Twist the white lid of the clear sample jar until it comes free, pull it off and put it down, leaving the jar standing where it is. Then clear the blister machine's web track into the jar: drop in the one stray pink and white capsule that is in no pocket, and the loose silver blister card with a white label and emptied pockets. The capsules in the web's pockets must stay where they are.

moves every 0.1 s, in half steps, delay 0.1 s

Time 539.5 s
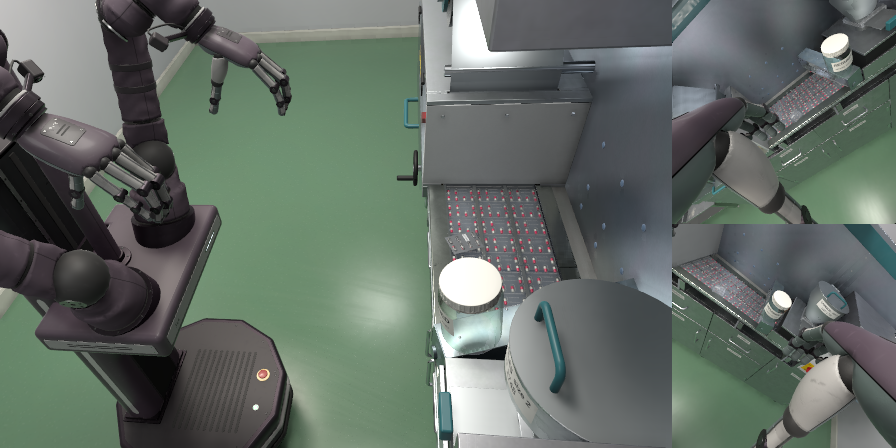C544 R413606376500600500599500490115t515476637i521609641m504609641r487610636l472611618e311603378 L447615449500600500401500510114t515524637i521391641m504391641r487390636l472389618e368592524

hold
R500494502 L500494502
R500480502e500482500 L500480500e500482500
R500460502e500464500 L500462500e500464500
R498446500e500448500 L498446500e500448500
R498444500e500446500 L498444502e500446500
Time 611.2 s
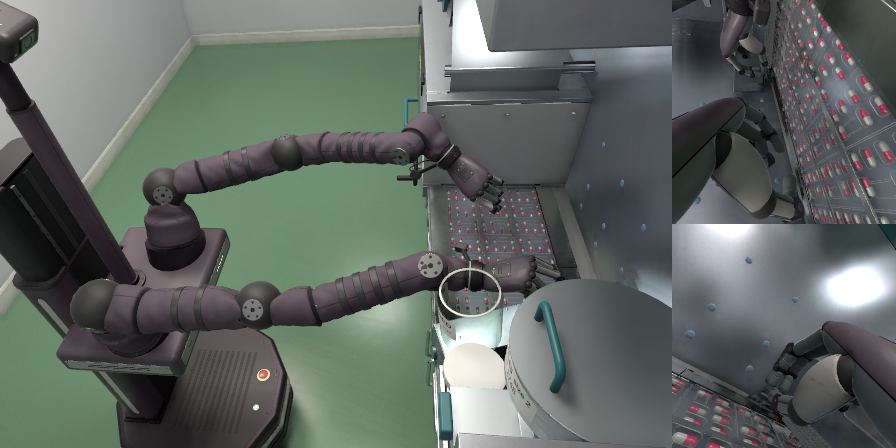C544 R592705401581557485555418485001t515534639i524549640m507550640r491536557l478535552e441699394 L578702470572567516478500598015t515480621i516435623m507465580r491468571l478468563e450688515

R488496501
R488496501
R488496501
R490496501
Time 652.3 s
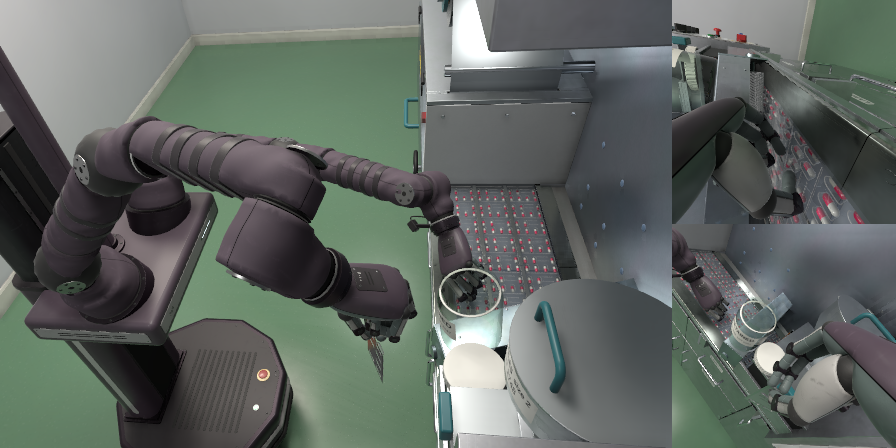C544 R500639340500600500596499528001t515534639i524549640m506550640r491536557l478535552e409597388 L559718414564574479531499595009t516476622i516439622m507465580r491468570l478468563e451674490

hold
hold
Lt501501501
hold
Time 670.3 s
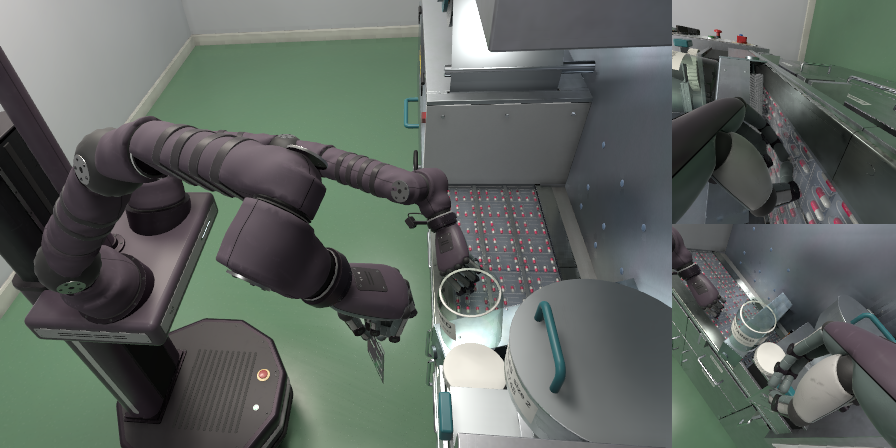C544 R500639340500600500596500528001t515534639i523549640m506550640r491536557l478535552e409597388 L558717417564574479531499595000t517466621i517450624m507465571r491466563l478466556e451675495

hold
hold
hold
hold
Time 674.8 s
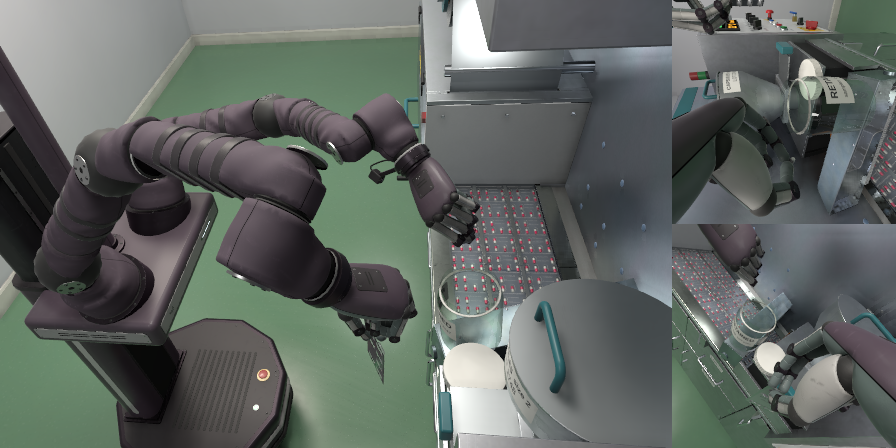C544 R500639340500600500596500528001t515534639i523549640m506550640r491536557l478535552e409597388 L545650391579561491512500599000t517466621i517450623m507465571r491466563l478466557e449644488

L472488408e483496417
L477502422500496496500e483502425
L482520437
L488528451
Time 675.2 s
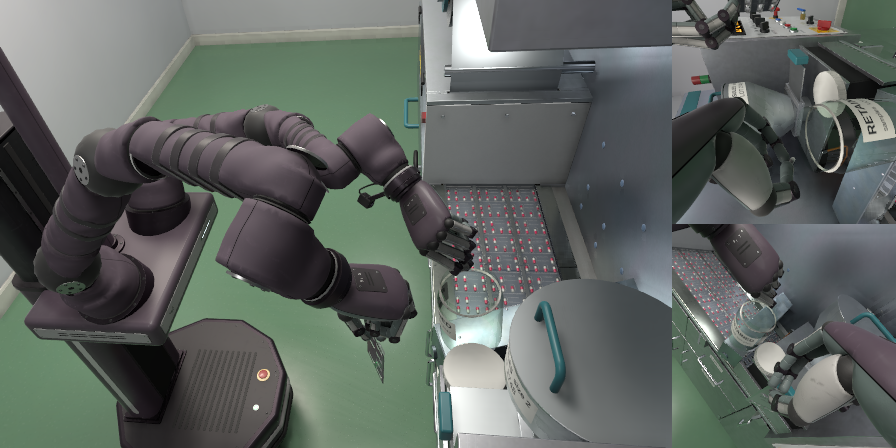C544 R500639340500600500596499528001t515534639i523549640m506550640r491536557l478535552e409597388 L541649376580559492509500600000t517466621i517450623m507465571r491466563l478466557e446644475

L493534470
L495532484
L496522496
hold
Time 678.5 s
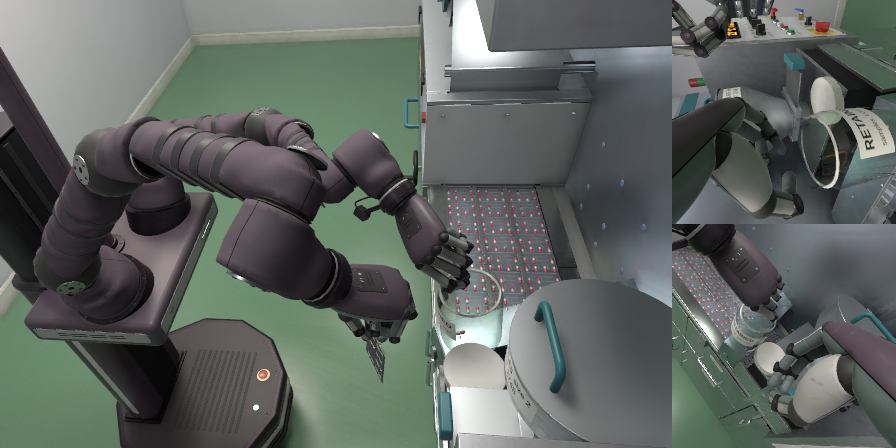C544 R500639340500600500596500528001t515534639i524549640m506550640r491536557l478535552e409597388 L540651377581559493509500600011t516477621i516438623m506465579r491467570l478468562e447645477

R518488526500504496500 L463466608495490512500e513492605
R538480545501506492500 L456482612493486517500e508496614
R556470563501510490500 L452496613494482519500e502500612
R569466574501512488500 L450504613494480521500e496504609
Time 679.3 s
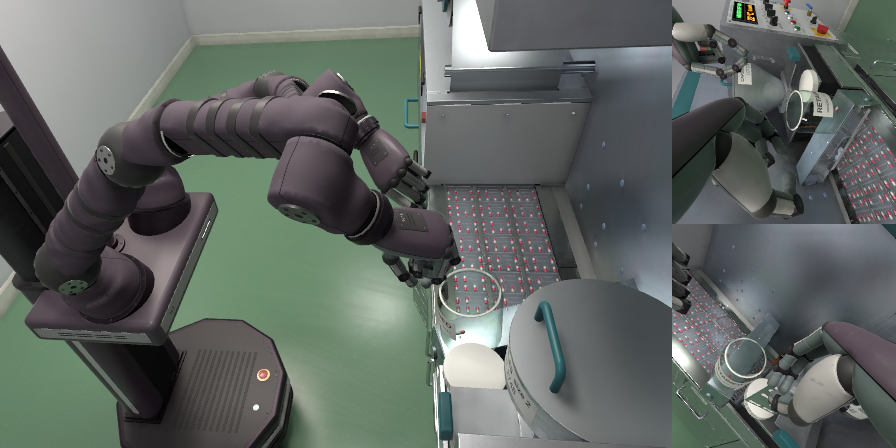C544 R520631360511599501598489518001t515534639i524549640m506550640r491536557l478535552e415601397 L523648417569573501490508599011t516477621i516438623m506465579r491467570l478468562e447643520

R579510577502504496500 L453508607494482521500e474506587
R570518564 L458506592493484517500e473504577
R555516549 L466504571495486514500e477504558
R533512531 L476502546
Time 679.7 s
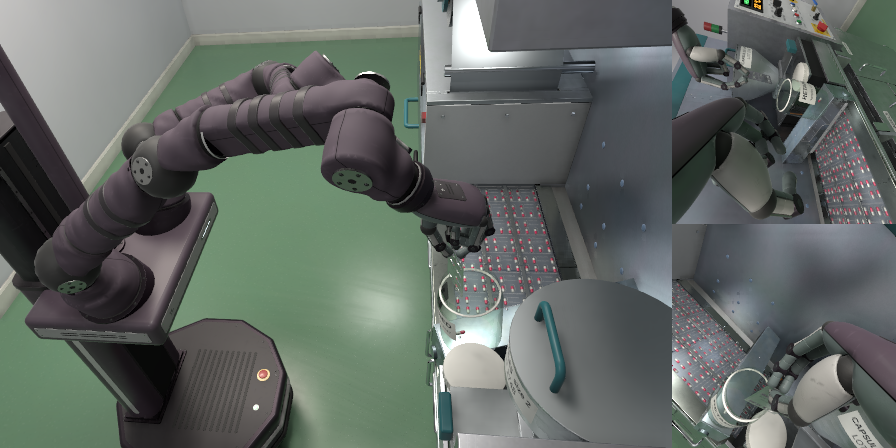C544 R532633371512599501598488516001t515534639i524549640m506550640r491536557l478535552e422609399 L517649433562579504480511597011t516477621i516438623m506465579r491467570l478468562e443644531

L486500523
hold
R498498500500500498500
hold
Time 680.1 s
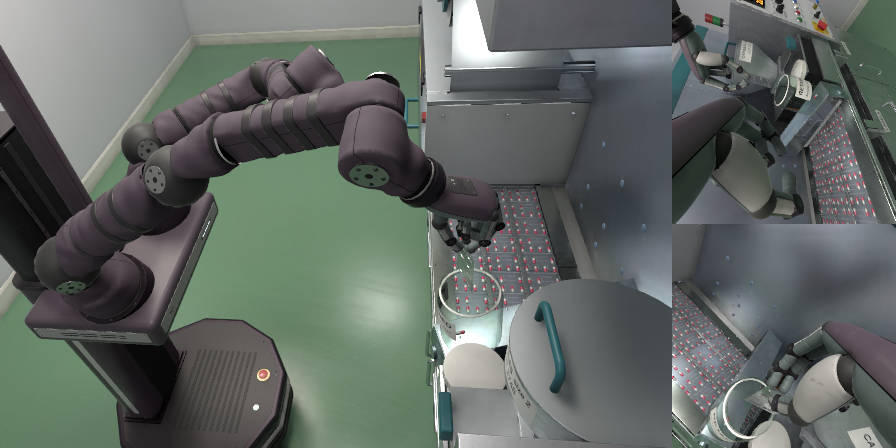C544 R536635374513599501598487516001t515534639i524549640m506550640r491536557l478535552e425613398 L514650437559581505477511597011t516477621i516438623m506465579r491467570l478468562e441644536

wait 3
L498498498
R496500500 L498498496
hold
hold
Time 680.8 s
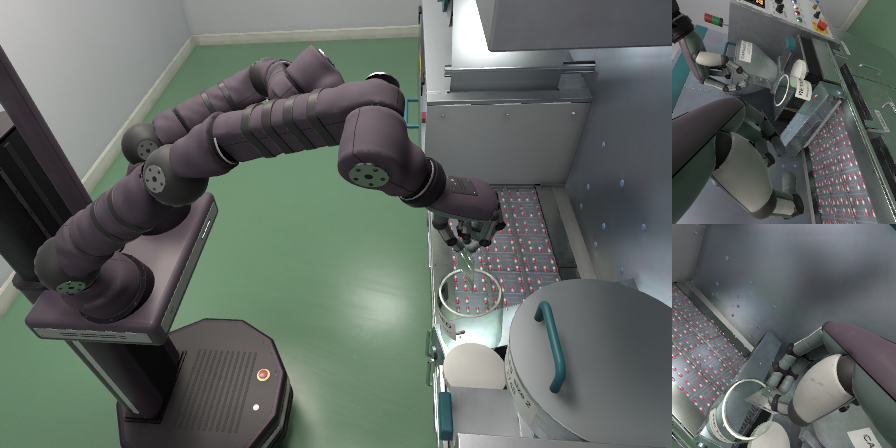C544 R536635374513599501598487516001t515534639i524549640m506550640r491536557l478535552e425613398 L514650437559581505477511597011t516477621i516438623m506465579r491467570l478468562e441644536

hold
R498518502
R502538502
R504558502
R506564499
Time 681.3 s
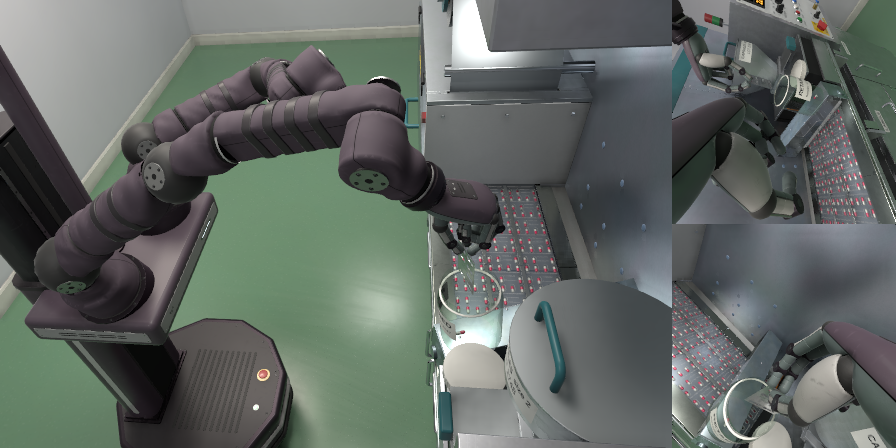C544 R536638374513599501598487516001t515534639i524549640m506550640r491536557l478535552e424612400 L514650437559581505477511597011t516477621i516438623m506465579r491467570l478468562e441644536

R506568501
R504566502
R504560502
R502550502
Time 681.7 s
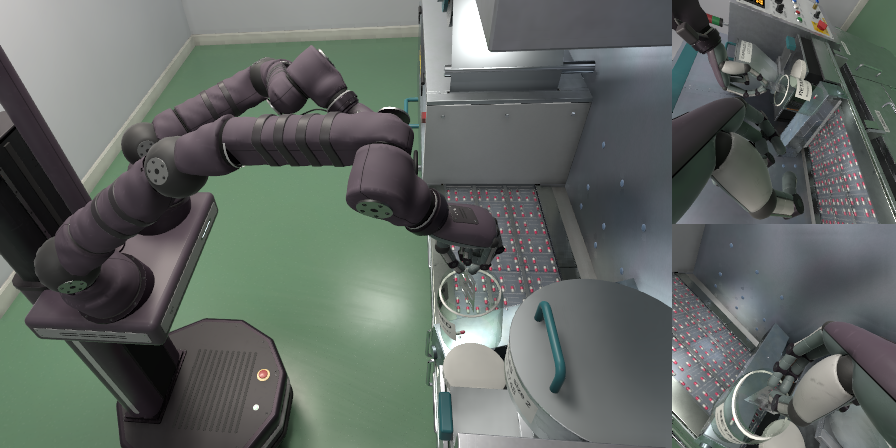C544 R538651374513599501598487516001t515534639i524549640m506550640r491536557l478535552e424612403 L515650437559581505477511597011t516477621i516438623m506465579r491467570l478468562e441644536

R502530500
hold
hold
R496498500
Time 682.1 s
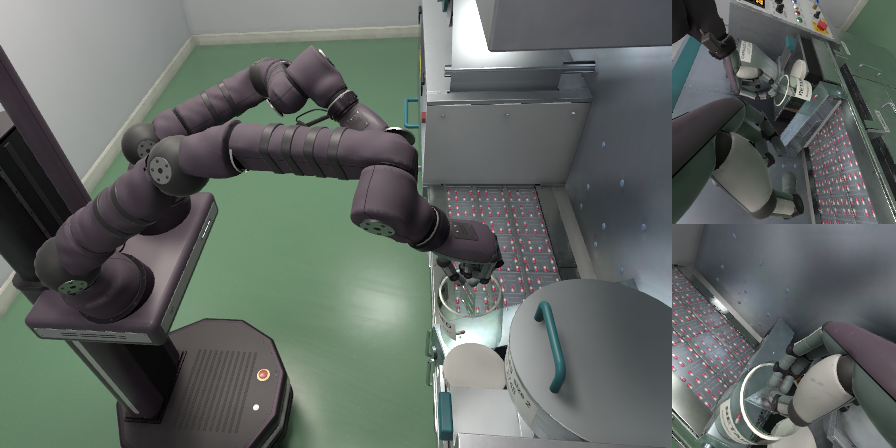C544 R539656374513599501598487516001t515534639i524549640m506550640r491536557l478535552e425613404 L514650437559581505477511597011t516477621i516438623m506465579r491467570l478468562e441644536

hold
Rt502508498i498494497m500497498
Rt501503499i499498499m500499499
Rt500499500i500501500m500501500
Rt500497500i500503500m500503500
Rt500495500i500505500m500505500
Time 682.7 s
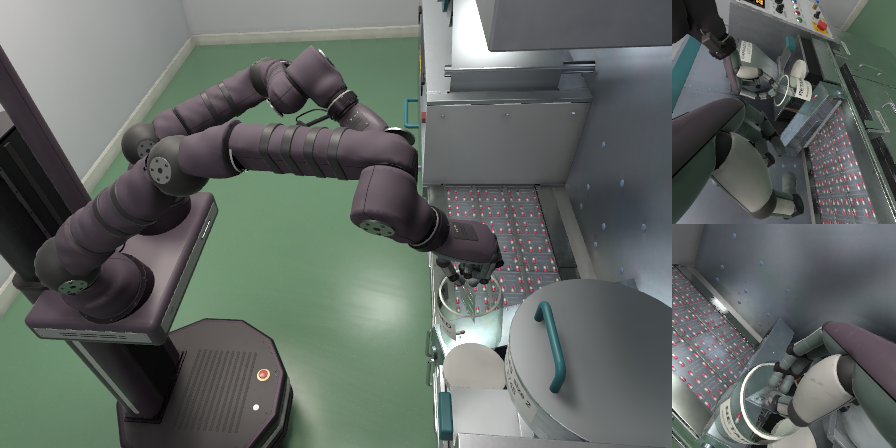C544 R539656374513599501598487516003t515533639i524549641m506551640r491536557l478535552e425613404 L514650437559581505477511597011t516477621i516438623m506465579r491467570l478468562e441644536

Rt500489500i500513500m500511500r500498505l500498504
Rt500492500i500510500m500508500r500498506l500498505
Rr500499508l500498505
Rr500499507l500499506
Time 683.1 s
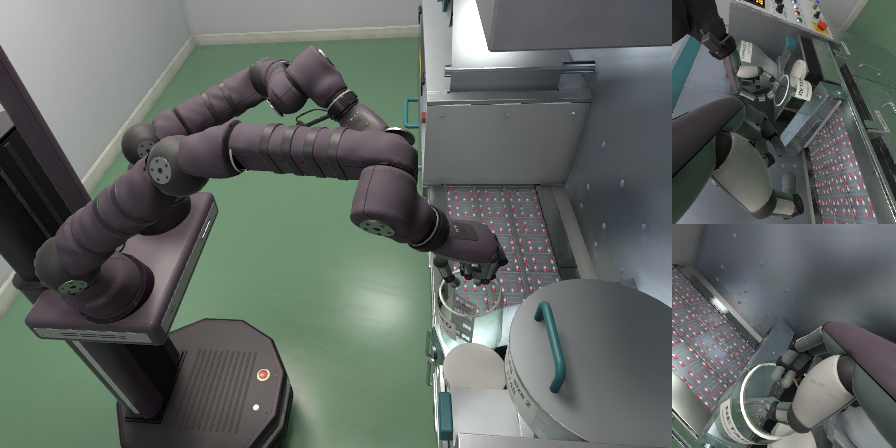C544 R539656374513599501598487516024t515523640i524561640m506561640r491534562l478533556e425613404 L514650437559581505477511597011t516477621i516438623m506465579r491467570l478468562e441644536

Rr500498506l500499505
Rl500499504
Rr500499502
hold
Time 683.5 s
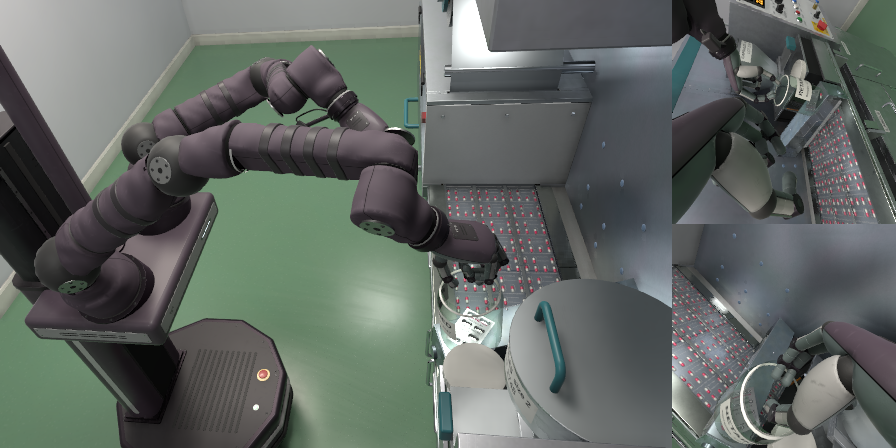C544 R539656374513599501598487516025t515522639i524562640m506561640r491532570l478532562e425613404 L514650437559581505477511597011t516477621i516438623m506465579r491467570l478468562e441644536

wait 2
R496496500
R496492500
R490470499
R480446498e496494498
R455424490500500502500e480474500
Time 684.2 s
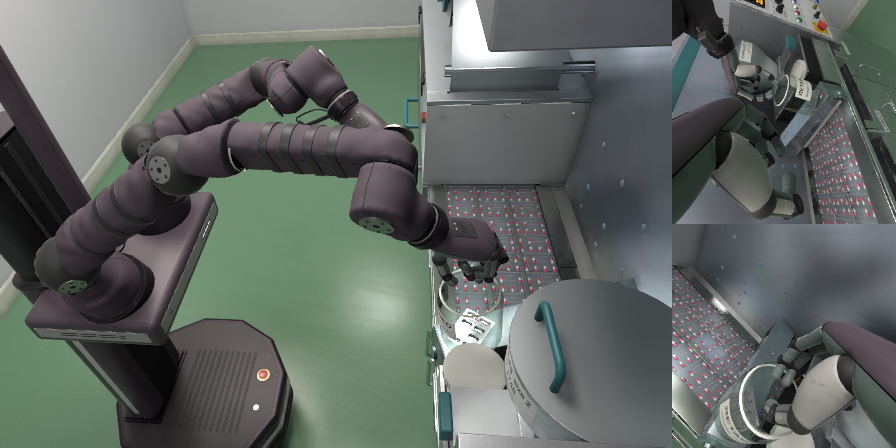C544 R538652374513599501598487516025t515522639i524562640m506561640r491532570l478532562e424612404 L515650437559581505477511597011t516477621i516438623m506465579r491467570l478468562e441644536

R428418482501500506500
R401430473499500510500
R387446466499500512500
R380460464499500514500
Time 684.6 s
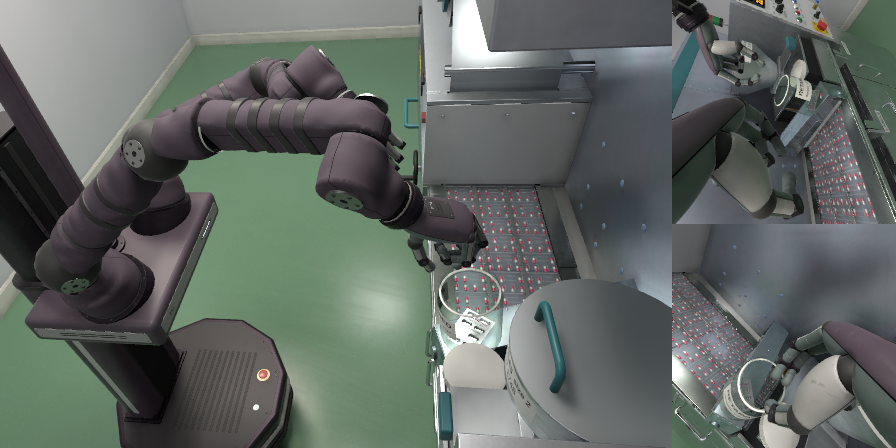C544 R523640370509600501598491516025t515522639i524562640m506561640r491532570l478532562e415601405 L514650437559581505477511597011t516477621i516438623m506465579r491467570l478468562e441644536

R382466464499500514500e438446507
R401472471499500512500
R426480478499500510500
R457488488
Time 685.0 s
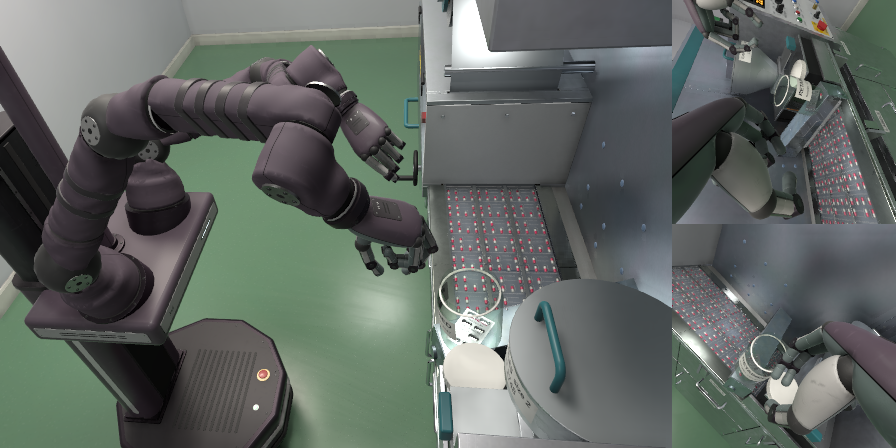C544 R507635365503600501599497516025t515522639i524562640m506561640r491532570l478532562e406594406 L514649437559581505477511597011t516477621i516438623m506465579r491467570l478468562e441644536

R479494494
hold
hold
hold
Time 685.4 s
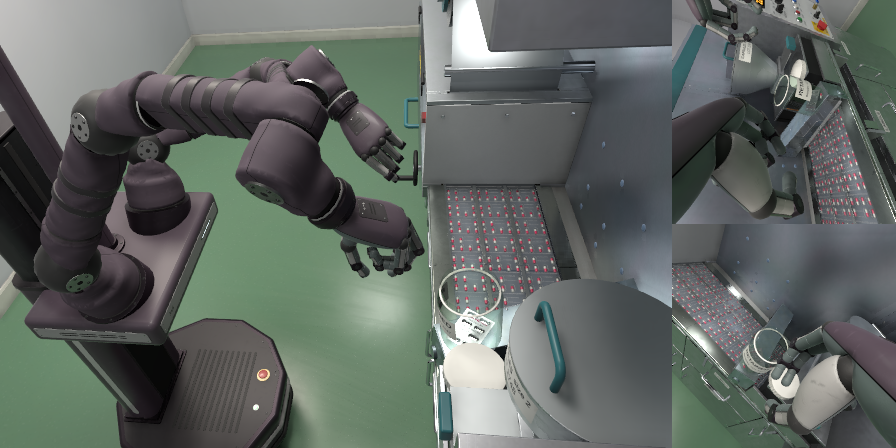C544 R503634364501600500599499516025t515522639i524562640m506561640r491532570l478532562e403592406 L515650437559581505477511597011t516477621i516438623m506465579r491467570l478468562e441644536

hold
hold
R496498500
hold
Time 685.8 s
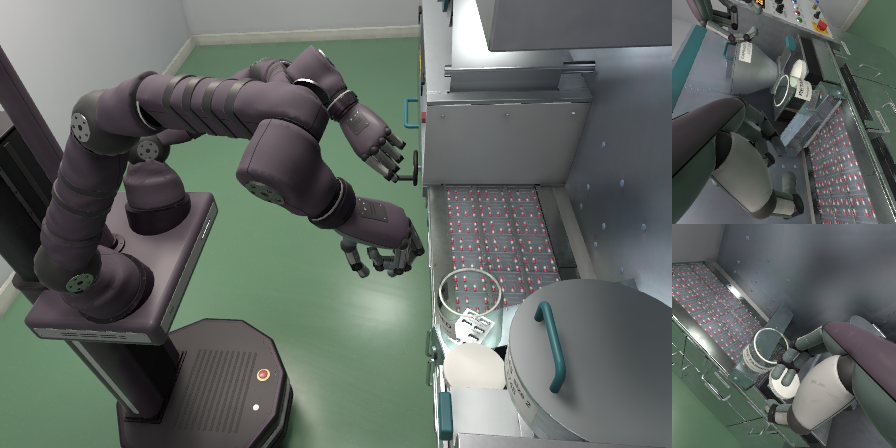C544 R503634364501600500599499516025t515522639i524562640m506561640r491532570l478532562e403592406 L514650437559581505477511597011t516477621i516438623m506465579r491467570l478468562e441644536

hold
hold
hold
hold
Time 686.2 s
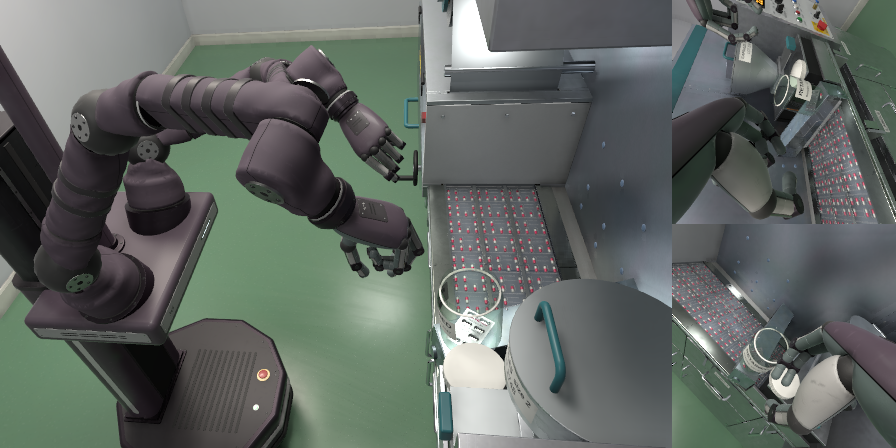C544 R503634364501600500599499516025t515522639i524562640m506561640r491532570l478532562e403592406 L514650437559581505477511597011t516477621i516438623m506465579r491467570l478468562e441644536

done
